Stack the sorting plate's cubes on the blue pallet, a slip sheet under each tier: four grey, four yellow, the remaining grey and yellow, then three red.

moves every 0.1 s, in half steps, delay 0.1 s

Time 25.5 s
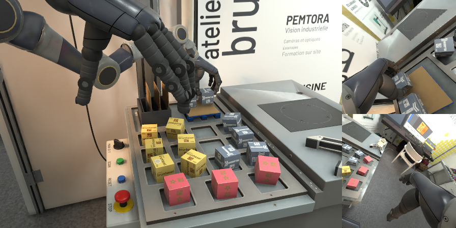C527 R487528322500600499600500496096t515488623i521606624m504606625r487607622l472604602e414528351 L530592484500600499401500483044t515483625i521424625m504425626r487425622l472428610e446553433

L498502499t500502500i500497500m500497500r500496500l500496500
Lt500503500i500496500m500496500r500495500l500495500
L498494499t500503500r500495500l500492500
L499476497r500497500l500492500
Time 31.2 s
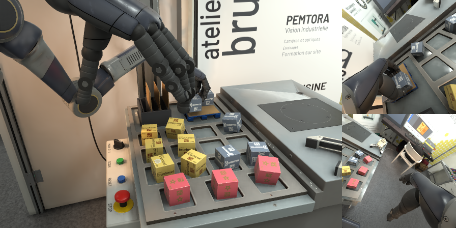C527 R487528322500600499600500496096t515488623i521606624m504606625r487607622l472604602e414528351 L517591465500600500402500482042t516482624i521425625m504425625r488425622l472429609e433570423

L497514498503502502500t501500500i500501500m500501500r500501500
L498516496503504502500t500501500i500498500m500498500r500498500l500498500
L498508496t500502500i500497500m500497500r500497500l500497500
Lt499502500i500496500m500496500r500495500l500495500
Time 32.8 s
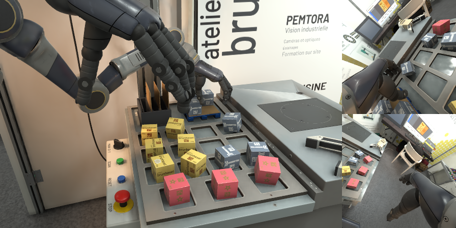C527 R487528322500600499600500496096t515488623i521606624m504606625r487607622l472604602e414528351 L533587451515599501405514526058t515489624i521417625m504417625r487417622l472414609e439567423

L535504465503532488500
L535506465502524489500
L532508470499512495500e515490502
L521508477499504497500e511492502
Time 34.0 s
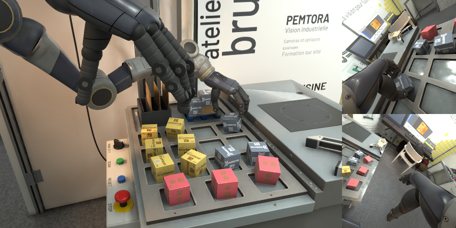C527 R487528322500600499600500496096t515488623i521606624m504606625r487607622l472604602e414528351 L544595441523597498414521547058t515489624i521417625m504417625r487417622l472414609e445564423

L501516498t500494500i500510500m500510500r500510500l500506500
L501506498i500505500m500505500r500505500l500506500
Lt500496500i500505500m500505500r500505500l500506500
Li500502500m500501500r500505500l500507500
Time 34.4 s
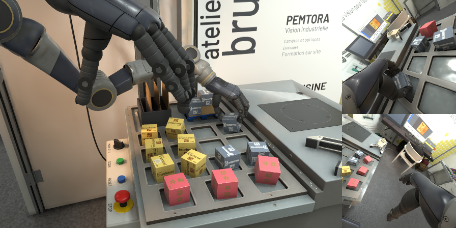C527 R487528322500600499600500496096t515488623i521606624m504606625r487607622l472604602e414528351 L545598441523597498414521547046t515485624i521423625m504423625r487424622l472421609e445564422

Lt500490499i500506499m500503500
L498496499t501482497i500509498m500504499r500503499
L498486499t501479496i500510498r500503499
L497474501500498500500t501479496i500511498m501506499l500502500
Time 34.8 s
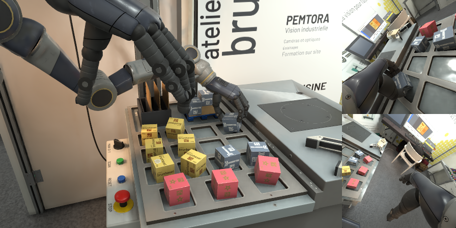C527 R487528322500600499600500496096t515488623i521606624m504606625r487607622l472604602e414528351 L545598441523597498414521547043t516483624i521425625m504425625r487426622l472427609e445564422

L492464514499492502500
L485462528499486506500t500480496
L484470535498476508500
L484480535497470510500
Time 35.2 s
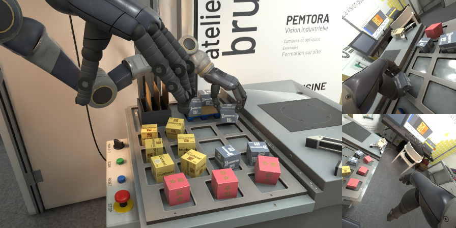C527 R487528322500600499600500496096t515488623i521606624m504606625r487607622l472604602e414528351 L543591446520598499410519539042t516483624i521426625m504426625r487426622l472429609e445563424

L484488535497466512500
L484488537497466512500
L484488537498466511500
L484490537498466511500
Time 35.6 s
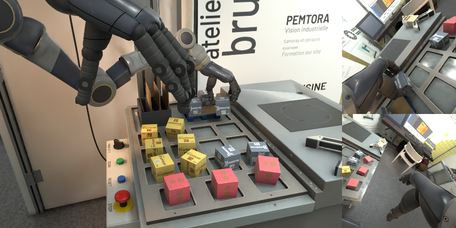C527 R487528322500600499600500496096t515488623i521606624m504606625r487607622l472604602e414528351 L540588454511599501402511514042t516483624i521426625m504426625r487426622l472429609e444563425

L484492535497466512500
L484492537498468511500
L481496542499474509500
L479502543499480506500
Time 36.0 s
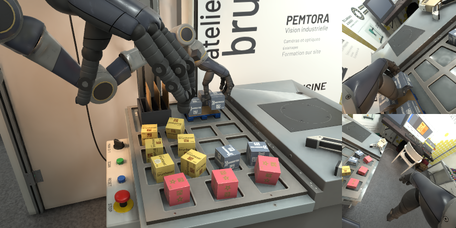C527 R487528322500600499600500496096t515488623i521606624m504606625r487607622l472604602e414528351 L536587463503600501401503489042t516483624i521426625m504426625r487426622l472429609e444561426

L485512528500490504500
L494518510
L497514501
L499504497501500498500
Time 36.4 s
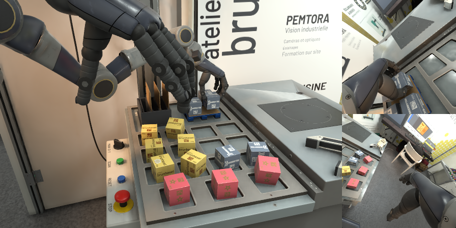C527 R487528322500600499600500496096t515488623i521606624m504606625r487607622l472604602e414528351 L534590468500600500402500482042t516483624i521426625m504426625r487426622l472429609e444560428

hold
hold
L498506499501500503500t499485498i499509499m500505499r501502500
L499516497501502503500t500495500i500503500m500502500r500501500
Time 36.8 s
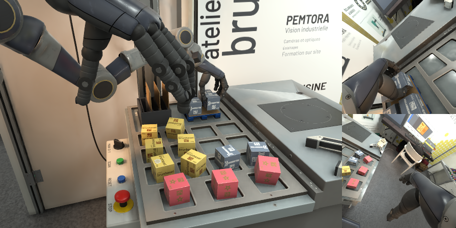C527 R487528322500600499600500496096t515488623i521606624m504606625r487607622l472604602e414528351 L534591468500600500402500482042t516483624i521426625m504426625r487426622l472429609e444560427

L501512498501502503500t500501500i500499500m500499500r500499500l500499500
L498504499t500502500i500498500m500498500r500498500l500497500
L498498499t500502500i500496500m500496500r500496500l500496500
L497494498t500503500i500496500m500496500r500495500l500495500
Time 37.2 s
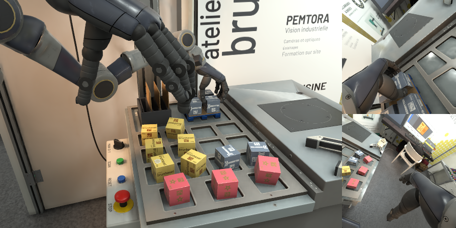C527 R487528322500600499600500496096t515488623i521606624m504606625r487607622l472604602e414528351 L534594468498600500401498483047t516486625i521424625m504424626r487424622l472427609e445560427

L498474499e498492511
L498450499498496499500i500497500m500497500r500496500l501493500
L496430500490482497500t500509500i500490500m500489500r500489500l500484499
L491422499483466494500t499517500i500482500m500481500r500482500l500480496
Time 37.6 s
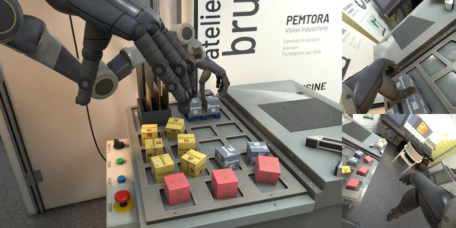C527 R487528322500600499600500496096t515488623i521606624m504606625r487607622l472604602e414528351 L534586468499600499402498480054t516488625i521419625m504419626r487418622l473419609e445559429

L487430502479456492500t499523498i500482500m500476499r500479499l499479492
L483442501477452491500t500523494i500475493m500479496r500478495l500481489
L478450501478450487500t500521491i500478490m500483493r500480493l500482488
L472454500477450484500t499515492m500485492
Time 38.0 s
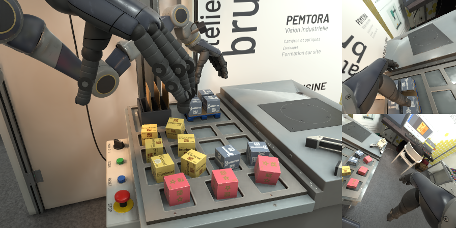C527 R487528322500600499600500496096t515488623i521606624m504606625r487607622l472604602e414528351 L531572469509598484414499448096t515515621i521392622m504392623r487392619l472392600e445558430

L461460499478452482500t497508495r500491495l500494495
L449468499480452479500t500503498
L441480497481454477500m500499499
L437492497482454475500
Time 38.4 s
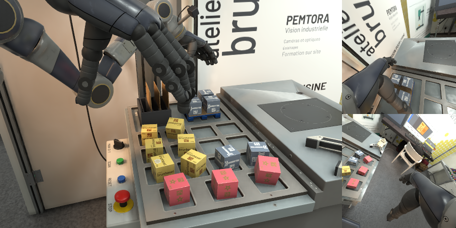C527 R487528322500600499600500496096t515488623i521606624m504606625r487607622l472604602e414528351 L523564468532592476440500420096t514526615i521381616m504379617r487380613l472383593e441564425

L432504496484454472500
L429508494488456469500
L425510492489458468500
L423510493491460464500
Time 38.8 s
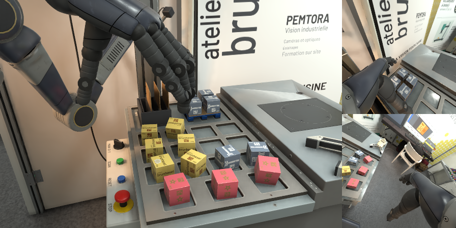C527 R487528322500600499600500496096t515488623i521606624m504606625r487607622l472604602e414528351 L509564468559579483471501404096t515526615i521381616m504380616r487379613l472383593e431576413

L420512493493462461500
L416514491496464460500
L415518490498466457500
L415524490502468454500
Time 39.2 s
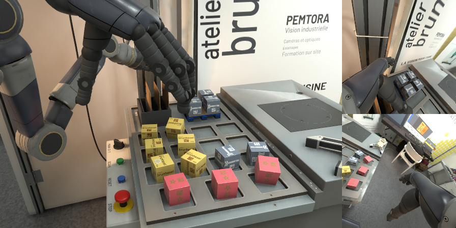C527 R487528322500600499600500496096t515488623i521606624m504606625r487607622l472604602e414528351 L492566467583556501500500400096t515526615i521381616m504380616r487379613l472383593e416585391

L417534487505470456500
L423540484507476462500e435472388
L441538485504484474500
L460530492502492489500
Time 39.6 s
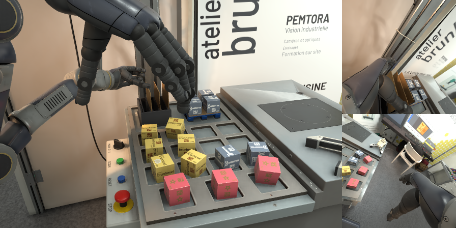C527 R487528322500600499600500496096t515488623i521606624m504606625r487607622l472604602e414528351 L475573466594529520521500402096t515526615i521381616m504380616r487379613l472383593e398582365

L480516495
hold
hold
hold
L523514505501500498500
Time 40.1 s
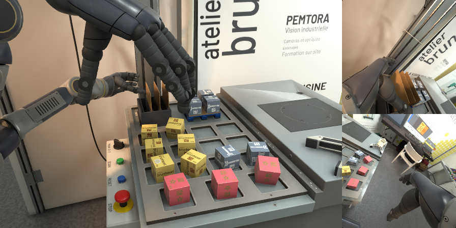C527 R487528322500600499600500496096t515488623i521606624m504606625r487607622l472604602e414528351 L471576465594527522523500403096t515526615i521381616m504380616r487379613l472383593e394579360

L543528510t500499500i500501500r500501501l500501501
L540532508t500495502i500503501m500501500
L527528505500498500500t500498501i500503502m500503502r500504502l500504503
L513516501t500490506i500510507m500511508r500511507l500505504
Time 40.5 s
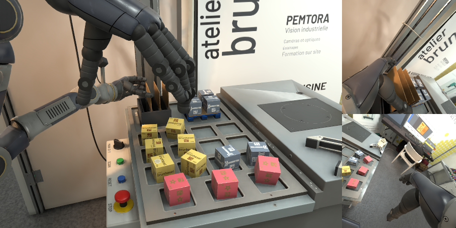C527 R487528322500600499600500496096t515488623i521606624m504606625r487607622l472604602e414528351 L478581467594526522523500403096t515525615i521382616m504380616r487380614l472384593e397581363

L501504498t500491506m500511507l500505504
Lt500498501i500499499m500498498r500502501l500502502
L501502498t500497500i499501498m500494495
hold
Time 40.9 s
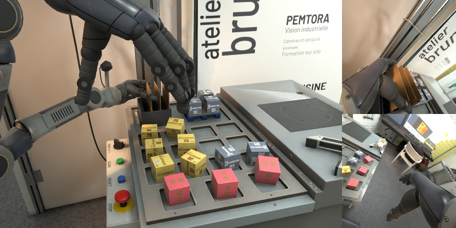C527 R487528322500600499600500496096t515488623i521606624m504606625r487607622l472604602e414528351 L480584467594526523524501403096t515522618i522384619m504389622r487388619l472389598e398581364

L498496499t500494502i500506503m500502502r500501500l500504502
L497486498t500493502r501500500
L497472498t500493502i500506503m500504502
L499452497t501493503i500507503
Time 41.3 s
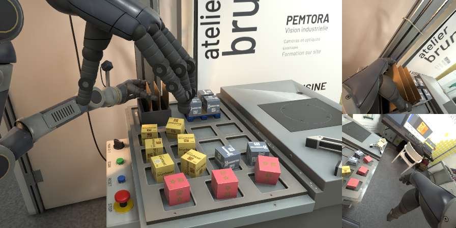C527 R487528322500600499600500496096t515488623i521606624m504606625r487607622l472604602e414528351 L480583467594526523524500403096t514519619i521385619m504385620r487387618l472393600e398581364

L499434497
L498428499t500494502m500501500r499500500
L498430499500502500500t500492503i500507503m500501501l500500501
L501438498499506502500t500493502
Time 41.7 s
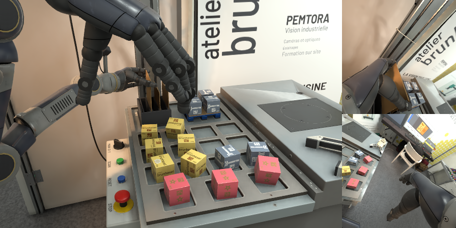C527 R487528322500600499600500496096t515488623i521606624m504606625r487607622l472604602e414528351 L480570467594526523524500403096t515518619i521386619m504388621r488387618l472393600e400582365

L504444500499510506500
L512446503498522515500
L521446504497534524500i500509504m500501500r500501501
L534456502498540529500
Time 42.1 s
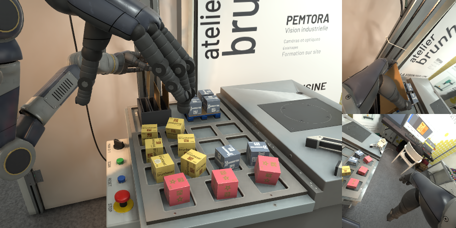C527 R487528322500600499600500496096t515488623i521606624m504606625r487607622l472604602e414528351 L481558467594532514515500401096t515516620i521385619m504388622r487386617l472393601e406584375

L543472503501542533500
L548486501504544533500i499509503r500503501
L551498501506544532500
L552508499509542531500e528468585
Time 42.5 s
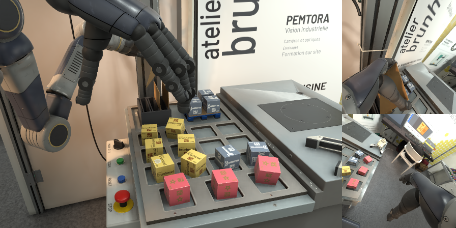C527 R487528322500600499600500496096t515488623i521606624m504606625r487607622l472604602e414528351 L491552467583553485482500402096t515516620i521385619m504388621r487387618l472393601e417583401

L552512499512542531500
L552514499515540530500t499496501i500508503m500501500
L555512498517540529500
L556512496520540529500
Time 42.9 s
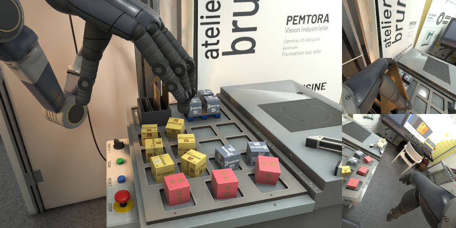C527 R487528322500600499600500496096t515488623i521606624m504606625r487607622l472604602e414528351 L502556466560573467451500413096t515516620i521385619m504388621r487387618l472393601e424575418

L557514495523540528500
L555520494524538526500
L553526494528538524500
L548532494530538520500
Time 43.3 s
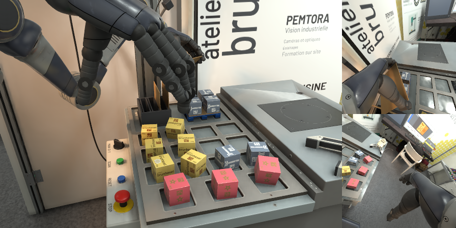C527 R487528322500600499600500496096t515488623i521606624m504606625r487607622l472604602e414528351 L514561466531589466427500432096t515516620i521385619m504388621r487387618l472393601e432566429

L541540494531536519500
L533548492534536518500
L526552492536536515500
L517558492535534512500e495506497
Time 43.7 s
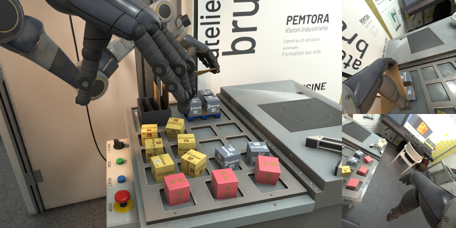C527 R487528322500600499600500496096t515488623i521606624m504606625r487607622l472604602e414528351 L523571465508598483410500457096t515516620i521385619m504388621r487387618l472393601e437561432

L510560492532532510500t498496501i501508503m500502501r500503501
L505554496520520505500
L502542497509508501500
L499524497
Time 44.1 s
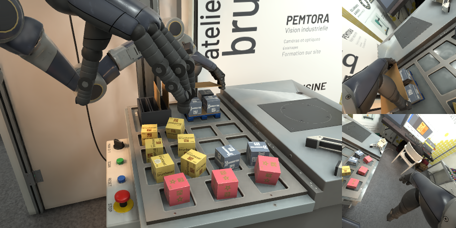C527 R487528322500600499600500496096t515488623i521606624m504606625r487607622l472604602e414528351 L526584465499600504402500478096t515516620i522386619m504389622r487387618l472393601e436563430

hold
hold
hold
L495508497502498497500
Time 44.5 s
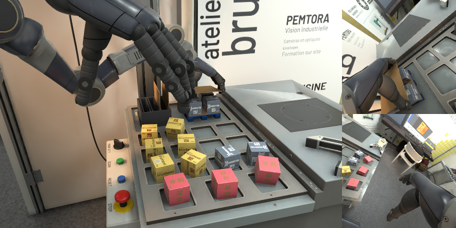C527 R487528322500600499600500496096t515488623i521606624m504606625r487607622l472604602e414528351 L526587465499600506402500479096t515516620i522386619m504389622r487387618l472393601e435564429

L492520498503498495500t499497501i500506503r500502501
L494518499t500499500i500502501m500501500r500501500
L498508499t500501500i500499500m500499500r500499499l500499499
L499504497t500502499i500498499m500498499r500498498l500498498
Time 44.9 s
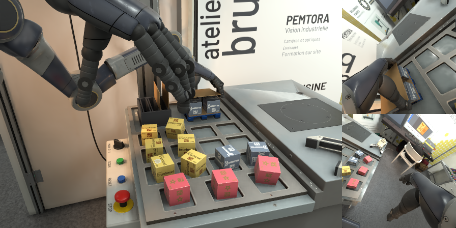C527 R487528322500600499600500496096t515488623i521606624m504606625r487607622l472604602e414528351 L525591465501600507402503478096t515517620i522385619m504389622r487387618l472393601e433567427

Lt500503498i500497497m500496497r500496498l500496497
Lt503503498r500497498l500496497
L497494498t499502499
L494476494t499503499i500501501m500497499r500498499l499492493
